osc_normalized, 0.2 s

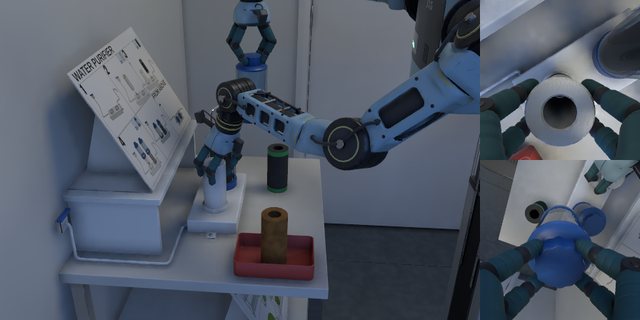R 470 -209 1156, 1 0 -100, 92 40 1, 28, tips 19 -22 130, 19 22 130, -19 20 130, -19 -22 130. L 547 -67 915, 27 -18 -94, -54 -84 0, 38, tips 19 27 130, 19 -27 131, -19 -27 131, -19 27 131. Base. Camera 368 1013 1496, 10 -89 -45, -99 -10 -1

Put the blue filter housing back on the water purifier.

[0.000, 0.000, 0.000, 0.000, 0.000, 0.000, 0.76, 0.000, 0.000, 0.000, 0.000, 0.000, 0.000, 0.000, 0.000, 0.000, 0.000, 0.000, 0.000, 0.002, -0.001, -0.002, -0.004, -0.004, -0.007, 0.30, 0.002, 0.074, 0.015, 0.000, -0.113, 0.028, 0.000, -0.107, 0.028, 0.000, 0.113, 0.028, 0.000, 0.000, 0.000]
